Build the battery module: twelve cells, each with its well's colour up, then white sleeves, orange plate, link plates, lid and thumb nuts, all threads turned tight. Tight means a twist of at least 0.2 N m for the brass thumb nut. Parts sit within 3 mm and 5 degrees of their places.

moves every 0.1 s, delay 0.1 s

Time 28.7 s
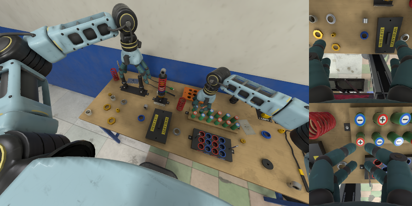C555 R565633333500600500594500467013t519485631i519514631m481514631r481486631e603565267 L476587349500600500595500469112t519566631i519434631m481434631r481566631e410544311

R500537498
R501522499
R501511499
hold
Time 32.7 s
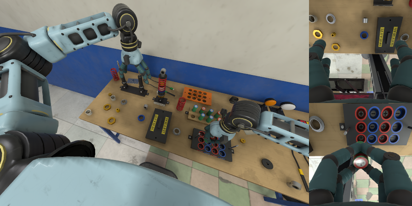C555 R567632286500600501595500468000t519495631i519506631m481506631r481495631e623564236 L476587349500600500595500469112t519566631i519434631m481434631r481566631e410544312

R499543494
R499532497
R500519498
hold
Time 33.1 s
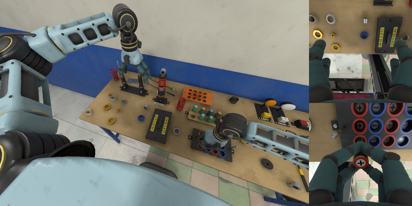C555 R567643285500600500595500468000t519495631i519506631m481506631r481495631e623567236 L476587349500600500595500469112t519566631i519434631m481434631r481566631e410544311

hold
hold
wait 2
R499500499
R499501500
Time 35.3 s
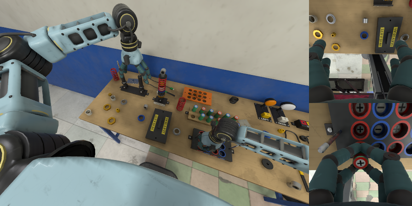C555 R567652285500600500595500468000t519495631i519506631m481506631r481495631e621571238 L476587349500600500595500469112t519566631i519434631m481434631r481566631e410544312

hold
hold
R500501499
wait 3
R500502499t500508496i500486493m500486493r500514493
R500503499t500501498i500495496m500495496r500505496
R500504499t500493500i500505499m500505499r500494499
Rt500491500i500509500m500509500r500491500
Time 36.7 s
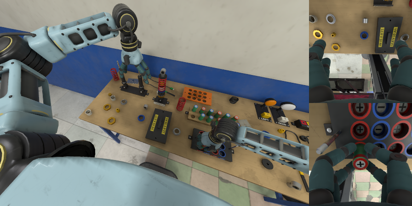C555 R567652285500600500595500468013t519486631i519515631m481514631r481486631e621571238 L476587349500600500595500469112t519566631i519434631m481434631r481566631e410544312

R500454503
R502445510
R507451525
R510463542
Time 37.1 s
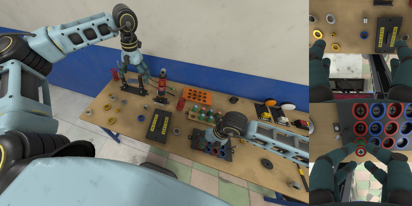C555 R567637288500600501595500468013t519486631i519515631m481515631r481485631e623566237 L476587349500600500595500469112t519566631i519434631m481434631r481566631e410544312

R514478557e489490533
R515489565
R516495568
R516499568
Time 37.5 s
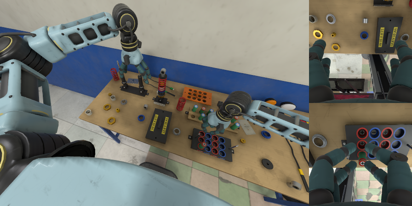C555 R571632306500600499595500468013t519486631i519515631m481515631r481485631e619563247 L476587349500600500595500469112t519566631i519434631m481434631r481566631e410544311

R517505567
R515514562
R512526547
R508535530
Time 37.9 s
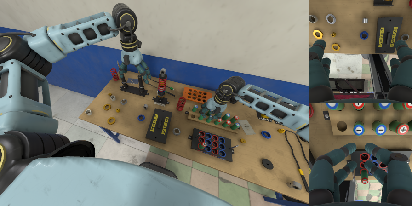C555 R576635326499600499595500468013t519486631i519515631m481515631r481485631e611565259 L476587349500600500595500469112t519566631i519434631m481434631r481566631e410544311

R504535514
R502530505
R501520500
hold
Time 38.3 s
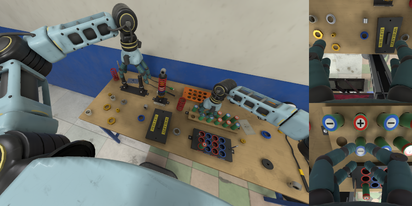C555 R577644329500600499595500468013t519486631i519515631m481515631r481485631e608570262 L476587349500600500595500469112t519566631i519434631m481434631r481566631e410544311

hold
hold
hold
hold
R500508500t500505500i500495500m500495500r500505500
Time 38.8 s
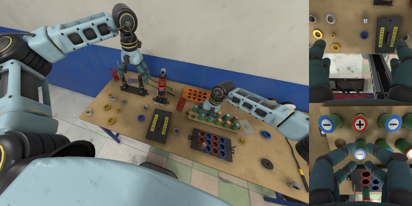C555 R577646329500600500595500468013t519486631i519515631m481515631r481485631e608570262 L476587349500600500595500469112t519566631i519434631m481434631r481566631e410544311

R500515500
R500520500t500505500i500495500r500505500
R500518500t500505500i500495500m500495500r500505500
Rt500505500i500495500m500495500r500505500
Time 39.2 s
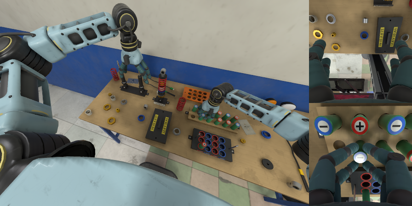C555 R577650330500600500595500468004t519491631i519510631m481510631r481490631e606572262 L476587349500600500595500469112t519566631i519434631m481434631r481566631e410544311

R500502499t500504500i500495500m500495500r500505500
R500485499t500501499i500498499m500499499r500502499
R500469497t500506497i500491496m500492496r500508496
R500456488t500510495i500485493m500486493r500514493
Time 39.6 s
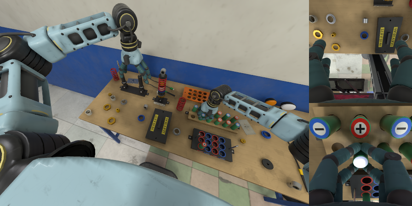C555 R577650330500600500595500468000t519494631i519508631m481508631r481493631e607571262 L476587349500600500595500469112t519566631i519434631m481434631r481566631e410544311

R499452474t500512495i500483492m500483492r500517492
R499463455
R498477438
R498490427
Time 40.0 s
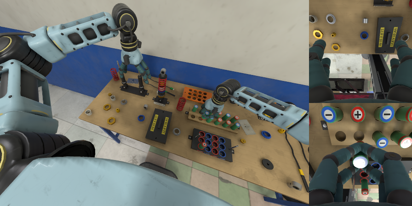C555 R577637322500600501595500468000t519496631i519507631m481506630r481495631e615566254 L476587349500600500595500469112t519566631i519434631m481434631r481566631e410544311

R497496422t499510495e527491449
R497499420
R496501421
R497509431
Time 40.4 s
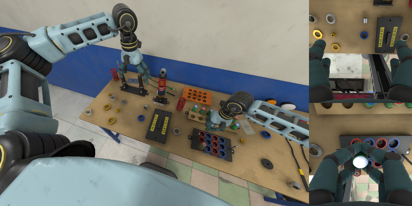C555 R576636300500600501595500468000t519496631i519507631m481506631r481495631e623564237 L476587349500600500595500469112t519566631i519434631m481434631r481566631e410544311

R497517446
R498523465
R498524481
R499518491
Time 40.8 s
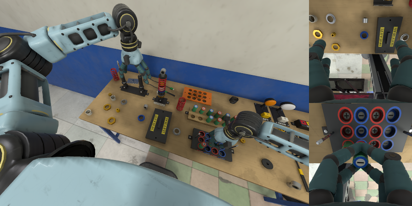C555 R576641284500600501595500468000t519496631i519507631m481506631r481495631e625565229 L476587349500600500595500469112t519566631i519434631m481434631r481566631e410544312

hold
hold
hold
hold
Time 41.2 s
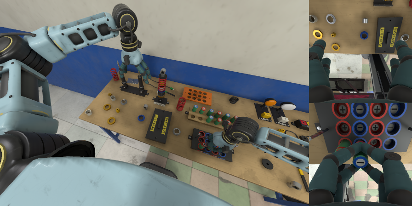C555 R576645283500600500595500468000t519496631i519507631m481506631r481495631e625566228 L476587349500600500595500469112t519566631i519434631m481434631r481566631e410544312

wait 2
R499500500
R498501499
R498503499
R499505499
